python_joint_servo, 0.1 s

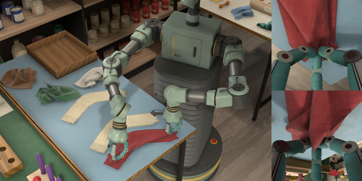R joints 85 13 -90 56 -130 78 135, 725 -90 32, 40 6 -91, 31 93 20, 3, tips 0 -12 145, 7 4 143, -8 4 143. L joints 91 25 -99 107 -122 98 -74, 456 74 27, 0 0 -100, -59 -81 0, 1, tips 0 11 145, 7 -4 143, -6 -2 143. Torso joints 281. Base. Camera 1600 472 1315, -68 -35 -65, -44 90 -2
right.servo_j([1.478, 0.232, -1.569, 0.975, -2.274, 1.365, 2.357])
right.gripper.move(0.003)
right.move_thumb(0.000, -0.012, 0.145)
right.move_index(0.007, 0.004, 0.143)
right.move_middle(-0.008, 0.004, 0.143)
left.servo_j([1.589, 0.430, -1.726, 1.863, -2.123, 1.714, -1.286])
left.gripper.move(0.001)
left.move_thumb(0.000, 0.011, 0.145)
left.move_index(0.007, -0.004, 0.143)
left.move_middle(-0.006, -0.002, 0.143)
torso.move(0.281)
base.move(0.000, 0.000, 0.000)

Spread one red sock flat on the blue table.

right.gripper.move(0.032)
right.move_thumb(0.000, -0.025, 0.147)
right.move_index(0.022, 0.013, 0.147)
right.move_middle(-0.022, 0.013, 0.147)
left.gripper.move(0.032)
left.move_thumb(0.000, 0.025, 0.147)
left.move_index(0.022, -0.012, 0.146)
left.move_middle(-0.022, -0.013, 0.147)
